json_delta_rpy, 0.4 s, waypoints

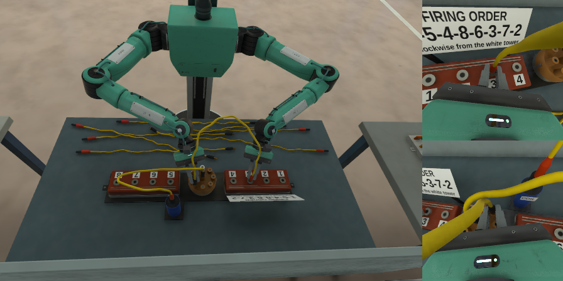R 745 -33 126, 68 22 -70, 30 -95 0, 14. L 716 208 95, 68 -22 -70, -30 -96 1, 14. Base. Camera 1135 -39 945, -58 8 -81, 4 100 7

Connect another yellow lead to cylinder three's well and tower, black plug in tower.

{"right": {"position": {"x": -0.6, "y": -0.5, "z": -23.8}, "rotation": {"roll": -1.1, "pitch": 2.7, "yaw": 0.0}, "grip": 0.00}, "left": {"position": {"x": -0.5, "y": 0.0, "z": -26.5}, "rotation": {"roll": 0.9, "pitch": 3.3, "yaw": 0.0}, "grip": 0.00}, "base": {"forward": -0.1, "left": 0.2, "turn_left": 0.0}}
